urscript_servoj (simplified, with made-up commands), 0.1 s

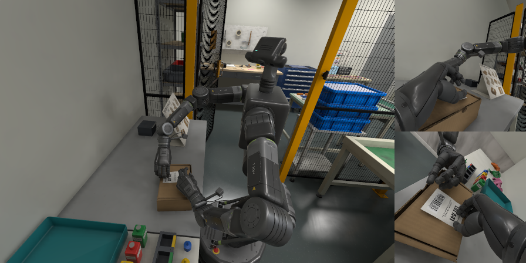R joints 86 -14 -113 57 -48 43 122, 390 233 891, 0 1 -100, -32 95 1, 18, tips 16 30 123, 21 63 125, 4 64 124, -12 67 122, -28 69 109. L joints -22 73 -36 109 39 55 48, 281 231 925, 31 -91 -26, -75 -7 -66, 16, tips 15 -31 125, 24 -62 126, 7 -62 126, -10 -41 66, -22 -39 60. Torso joints 341. Base. Camera 102 849 1523, 20 -85 -49, -97 -26 5
right: servoj([1.5033, -0.2438, -1.9714, 0.9974, -0.8419, 0.7504, 2.1370])
right: rq_move(206)
right: set_thumb([0.016, 0.030, 0.123])
right: set_index([0.021, 0.063, 0.125])
right: set_middle([0.004, 0.064, 0.124])
right: set_ring([-0.012, 0.067, 0.122])
right: set_little([-0.028, 0.069, 0.109])
left: servoj([-0.3814, 1.2780, -0.6295, 1.9058, 0.6874, 0.9630, 0.8449])
left: rq_move(213)
left: set_thumb([0.015, -0.031, 0.125])
left: set_index([0.024, -0.062, 0.126])
left: set_middle([0.007, -0.062, 0.126])
left: set_ring([-0.010, -0.041, 0.066])
left: set_little([-0.022, -0.039, 0.060])
set_torso([0.341])
set_base([0.000, 0.000, 0.0000])

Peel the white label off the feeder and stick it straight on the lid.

right: servoj([1.4785, -0.2434, -1.9739, 0.9874, -0.8450, 0.7447, 2.1164])
right: rq_move(196)
right: set_thumb([0.015, 0.029, 0.124])
right: set_index([0.021, 0.065, 0.125])
right: set_middle([0.004, 0.065, 0.125])
left: servoj([-0.3880, 1.2808, -0.6301, 1.9090, 0.6883, 0.9675, 0.8408])
left: set_thumb([0.015, -0.032, 0.125])
left: set_little([-0.021, -0.039, 0.059])
set_base([0.000, 0.000, -0.0003])
